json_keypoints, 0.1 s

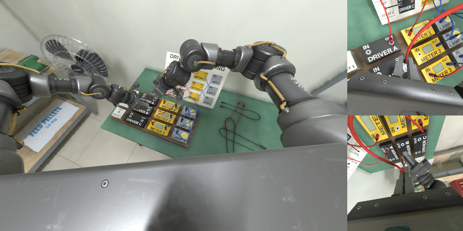R 522 59 268, 30 54 -79, -87 49 0, 3. L 556 131 127, 25 -53 -81, -90 -43 0, 12. Base. Camera 118 -3 733, 48 -5 -87, -9 -100 0
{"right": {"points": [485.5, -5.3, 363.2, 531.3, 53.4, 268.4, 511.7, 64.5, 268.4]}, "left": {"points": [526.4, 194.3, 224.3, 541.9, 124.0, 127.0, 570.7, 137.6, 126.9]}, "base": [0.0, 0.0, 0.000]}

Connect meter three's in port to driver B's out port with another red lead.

{"right": {"points": [482.3, -19.8, 333.7, 525.2, 41.3, 239.2, 507.1, 50.7, 239.3]}, "left": {"points": [526.6, 197.3, 203.5, 548.1, 129.3, 106.5, 566.2, 137.9, 106.5]}, "base": [-0.1, 0.0, 0.000]}
